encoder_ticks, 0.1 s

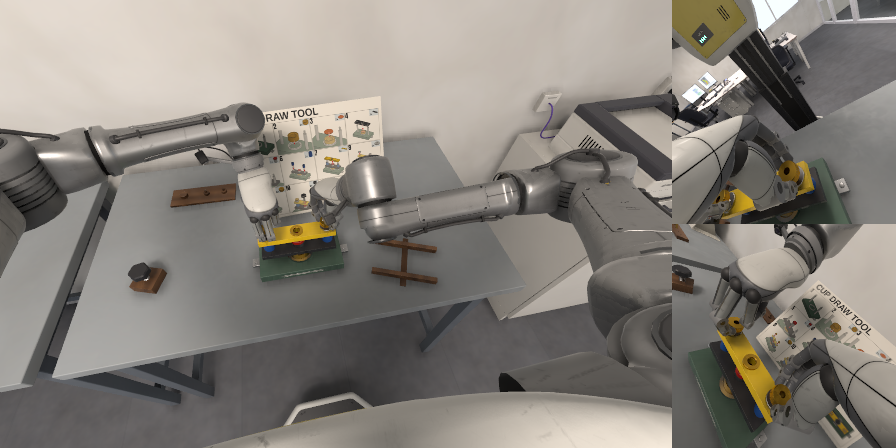R joints 53 50 -78 126 26 -67 70, 552 -78 998, -1 1 -100, 89 45 -1, 24, tips 15 31 134, 26 70 135, 7 71 135, -11 47 60. L joints 74 34 -76 87 117 -89 -105, 553 71 999, 0 -1 -100, 98 21 0, 24, tips 15 -30 134, 26 -70 136, 7 -69 135, -12 -47 60. Torso joints 865. Base. Camera 130 -17 1554, 59 -12 -80, -20 -98 0
2651,2613,1161,3481,2343,1289,2845,24,15,31,134,26,70,135,7,71,135,-11,47,60,2885,2440,1178,3038,3374,1034,858,24,15,-30,134,26,-70,136,7,-69,135,-12,-47,60,865,0,0,2048

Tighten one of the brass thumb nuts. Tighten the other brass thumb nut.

2628,2519,1184,3476,2283,1015,3098,9,15,46,129,24,60,132,6,63,132,-11,46,61,2920,2380,1136,3017,3325,909,640,8,16,-46,129,24,-58,132,7,-61,132,-11,-46,60,864,0,0,2048
